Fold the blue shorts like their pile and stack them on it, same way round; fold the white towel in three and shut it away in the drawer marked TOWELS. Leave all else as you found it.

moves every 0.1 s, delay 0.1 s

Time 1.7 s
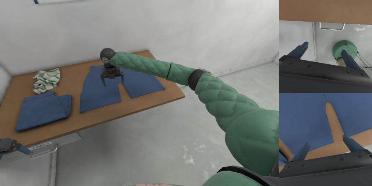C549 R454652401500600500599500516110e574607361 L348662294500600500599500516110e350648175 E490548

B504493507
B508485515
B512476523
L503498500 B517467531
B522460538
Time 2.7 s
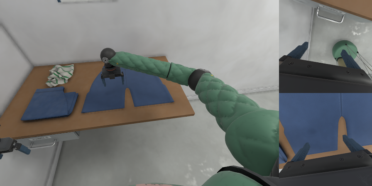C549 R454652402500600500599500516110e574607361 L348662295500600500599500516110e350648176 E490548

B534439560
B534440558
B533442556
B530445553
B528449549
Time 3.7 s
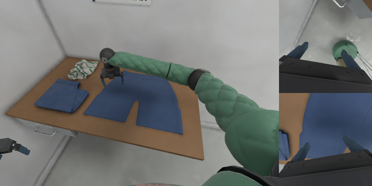C549 R453652401500600500599500516110e572607360 L347662293500600500599500516110e349648174 E490548

hold
hold
hold
hold
hold
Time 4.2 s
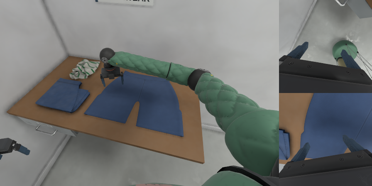C549 R454652401500600500599500516110e574607361 L348662294500600500599500516110e350648175 E490548

hold
hold
hold
hold
R502499502500501500494 L504498503500501500494e492496507
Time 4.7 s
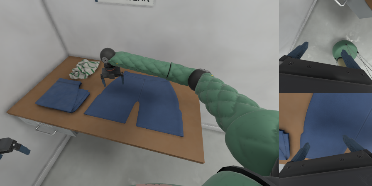C549 R454652401500600500599500516110e574607361 L348662294500600500599500516110e350648175 E490548

R503499507500501500489 L508498507500501500489e484490509
R505500513500502500500 L512498514500502500500e475484514
R505500518500503500494 L517498520500503500483e469480521
R507500524500504500500 L523497527500504500500e462473529
R507500529500505501494 L527497531501505500494e457467537
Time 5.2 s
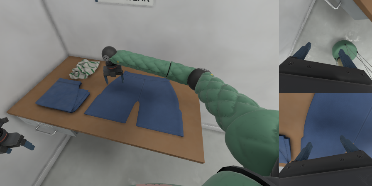C549 R456653409501600499599499511093e573606361 L355662303500600499599500512093e337639183 E490548

R508501531501506501500 L529496534501506500500e455462545
R508502531501506500494 L530497535501506499494e461465551
R509501532501506500500 L531496535501506499500e478485553
R509502532500505500495 L532497535501506499495
R509502531500505500500 L532497536501506500500
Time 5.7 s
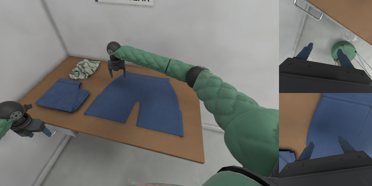C549 R460655426500600499600500501076e570603362 L371661320500600500600500501076e323628206 E490548

R509501532501506500494 L533497538501506500494
R508502529501506501500 L532497535500506499500e511516552
R508502526501505501497 L530497531500506499497e501499550
R507504524501505500500 L528498530501505500500e495489548
R506506522501505500496 L527501527501505500496e496488545
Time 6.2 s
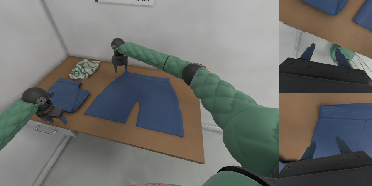C549 R464657440500600500600500492067e566601363 L385661337500600500600500491067e326633227 E490548

R506508521500505500500 L527503527501505500500e498488545
R507510521500505500497 L528505528500505499497e505495544
R507512521501505500500 L528508528500505499500e515508541
R507512521501505500497 L529509528501505500497
R506513519501505500500 L528510526501505500500
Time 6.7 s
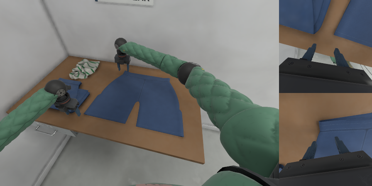C549 R468664453500600499598500481057e558600364 L402665353500600500598500481057e330631252 E490548

R505512518501505500496 L526509524501504500496
R505511516501504500500 L523509521500504500500
R504509513500503500497 L520508518500504500497
R504507509500502500500 L515506513
R503504505501502500500 L510503509501502500500
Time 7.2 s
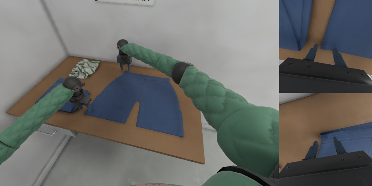C549 R470670461500600499597500475050e551600364 L412670363500600500597500475050e339637263 E490548

R502501502 L506501504
hold
hold
hold
hold
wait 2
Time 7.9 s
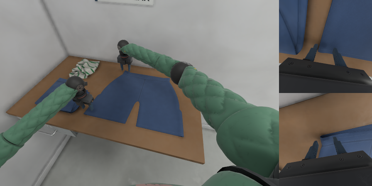C549 R470671462500600500597500474050e551600364 L414671365500600500596500473050e340638264 E490548

R502496498 L502497499
hold
hold
hold
R501501498 L501502499
R501504496 L501505499
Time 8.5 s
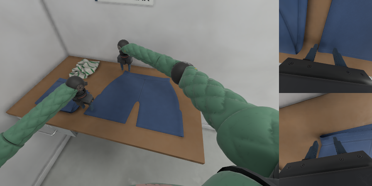C549 R470671462500600500597500474050e551600364 L414671365500600500596500473050e340638264 E490548

R500508495 L501508499
R500510494 L500510499
R500510495 L500510499
R501509496 L500509500
R501507497 L501507500
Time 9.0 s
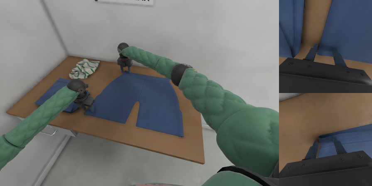C549 R470676460500600500597500474050e551602363 L414676365500600500596500473050e341639263 E490548

R502505498 L501505499
R501503498 L501502499
R501504498 L501503499
hold
hold
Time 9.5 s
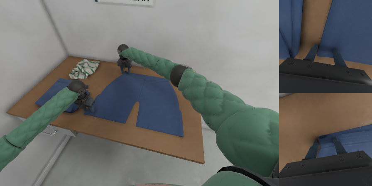C549 R469678460501600500597499474050e550603363 L413678365500600500596500474050e341640263 E490548

R502502499500500501494 L501503499500500501494
R502501499500500501488 L502502499500500501488
R503501498 L503501499
R504501498500501501490 L503502499500500501490
R505501498500501501490 L504502498500500501490
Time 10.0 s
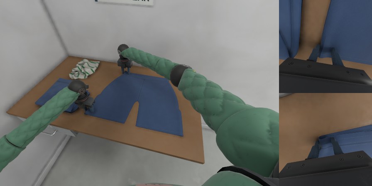C549 R470677460501600500597499474031e550603363 L414677365500600500596500474031e341640263 E490548

R505502498500500501493 L504502498500500501493
R505502498 L505502498
R505502498500500500495 L505502498500500501495
R506502498 L505502498
R506502498500500501493 L505502498500500500494
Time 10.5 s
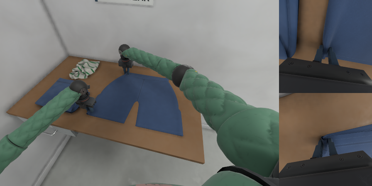C549 R472677459501600500596499474019e553603363 L416677365500600500596500474018e342641264 E490548

R507502498 L505502497
R507502498500500500495 L505502497500500501493
R507502498 L505502497500500501493
R506502498 L505502498500500500494
R506501498 L504502498500500500495
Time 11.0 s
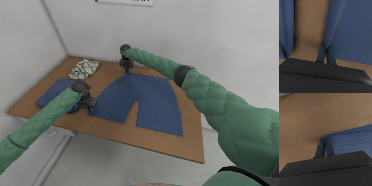C549 R474677459500600500597500474008e556604363 L418677364500600500597500474004e343641264 E490548

R505501498 L504501498
R504501498
L502501498
L501501498500500500490
hold
R503501499
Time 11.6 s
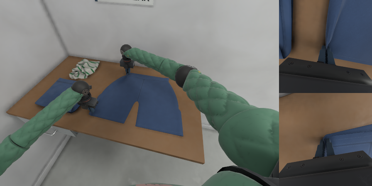C549 R474677458500600500597500474008e557604363 L419677364500600501597500474004e343642264 E490548

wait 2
R503496499 L501494498
R504492499e490501499 L502487498
R504488499 L502482499
R503487498 L503479499
R503485498 L504478498e495488514
